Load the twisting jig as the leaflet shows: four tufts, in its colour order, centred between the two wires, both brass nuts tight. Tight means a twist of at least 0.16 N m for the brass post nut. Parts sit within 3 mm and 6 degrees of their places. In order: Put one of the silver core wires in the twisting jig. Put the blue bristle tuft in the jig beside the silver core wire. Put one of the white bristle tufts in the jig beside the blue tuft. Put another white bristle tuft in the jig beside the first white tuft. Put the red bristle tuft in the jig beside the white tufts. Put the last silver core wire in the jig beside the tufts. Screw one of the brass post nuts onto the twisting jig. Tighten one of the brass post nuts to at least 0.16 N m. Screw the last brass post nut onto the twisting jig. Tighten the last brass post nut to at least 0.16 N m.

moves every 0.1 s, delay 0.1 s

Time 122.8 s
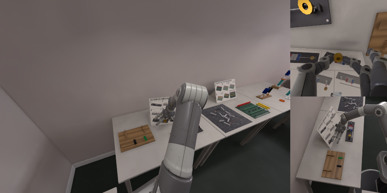C533 R559688423490597520402494480025t500473675i530594677m500522677r470595676e553560333

R551500507501504499500
R552500506501503500500
R553499504500503500500
R553499502500504499500t500509498m500485495
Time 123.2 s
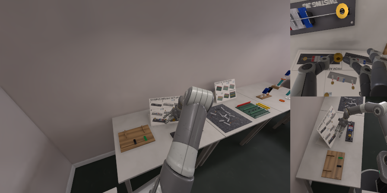C533 R583688427491597521401494485025t500473675i530594677m500522677r470595676e563567335

R552500499501504499500
R552499496501504500500
R552499492500504500500
R552500490500503499500
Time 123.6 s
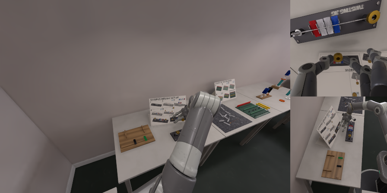C533 R606688426492597521401494491025t500473675i530594677m500522677r470595676e573573334

R551500488501503499500
R549501486501504500500
R544503487500504500500
R536504490
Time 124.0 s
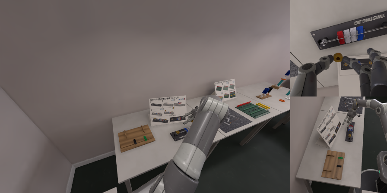C533 R628689420493597522400494496025t500473675i530594677m500522677r470595676e582580332

R523505494500502499500
R511504497
R503502499
hold
